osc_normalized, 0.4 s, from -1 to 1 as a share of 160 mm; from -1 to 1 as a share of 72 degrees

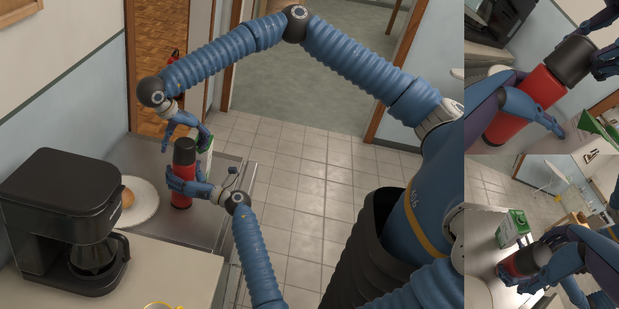R 751 -167 198, 0 0 -100, -82 -58 0, 101, tips 15 -17 142, 23 100 142, 6 100 142, -11 100 137. L 753 -207 85, 65 -76 0, -76 -65 0, 87, tips 15 15 142, 23 -91 142, 6 -84 142, -10 -85 137. Camera 464 827 958, 10 -80 -60, -97 -21 12

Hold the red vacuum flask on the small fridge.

[0.002, -0.001, -0.035, 0.000, 0.000, 0.000, -0.74, 0.000, 0.000, 0.000, 0.000, 0.000, 0.000, 0.000, 0.000, 0.000, 0.000, 0.000, 0.000, 0.000, -0.001, 0.000, 0.000, 0.000, 0.000, -0.46, 0.000, 0.000, 0.000, 0.000, 0.000, 0.000, 0.000, 0.040, 0.000, -0.003, 0.023, 0.000]
